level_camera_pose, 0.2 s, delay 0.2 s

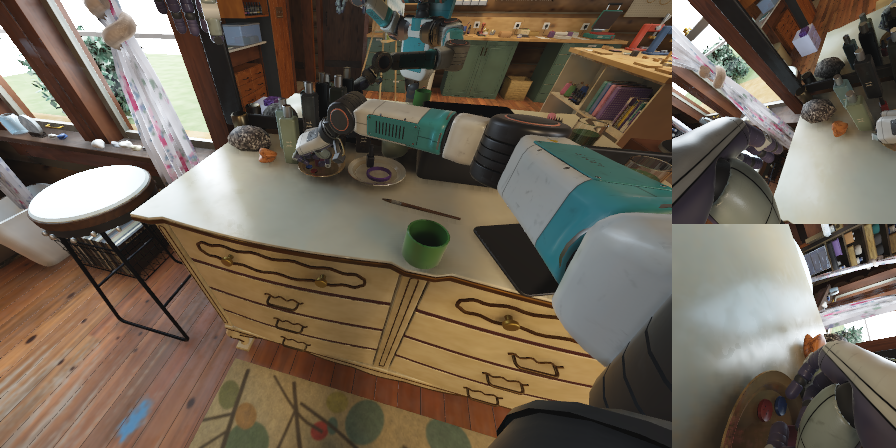R -63 354 639, 8 89 45, -98 -1 19, 10, tips 17 27 104, 18 68 105, 7 36 87, -9 32 78, -18 32 70. L -173 25 416, 0 100 0, 51 0 -86, 93, tips 15 10 122, 21 -103 119, 4 -105 123, -13 -106 119, -28 -102 98. Camera 1263, 0 68 73, 100 0 0
R484588410508589545402499519010t500500500i500500500m500500500r500500500l500500500 L457506354500600500551500414093t500500500i500500500m500500500r500500500l500500500

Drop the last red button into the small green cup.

R484590410508588546402499520010m500500499r500500499l500500501
